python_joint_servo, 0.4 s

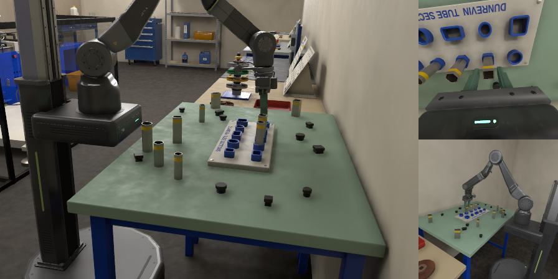R joints -15 48 79 -2 47 17, 629 74 100, 10 0 -100, 2 100 0, 41. Torso joints 497. Base. Camera 664 -1194 431, -16 93 -33, 98 18 3
arm.servo_j([-0.253, 0.846, 1.376, -0.034, 0.823, 0.295])
arm.gripper.move(0.041)
torso.move(0.497)
base.move(0.000, 0.000, 0.000)

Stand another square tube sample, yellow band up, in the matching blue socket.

arm.servo_j([-0.305, 0.713, 1.447, -0.023, 0.902, 0.258])
